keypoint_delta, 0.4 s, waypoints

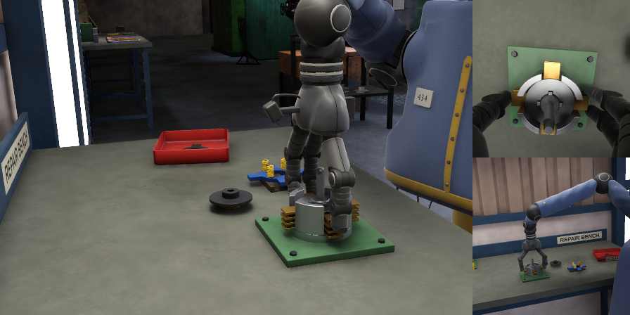R 113 288 779, -1 100 0, -25 0 97, 113, tips 0 -71 176, 15 65 178, -15 65 178. Base. Camera 347, -1 27 96, 100 4 0

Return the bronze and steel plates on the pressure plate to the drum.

R500460499503501485495501517t500493500i500510500m500509500 B500500500
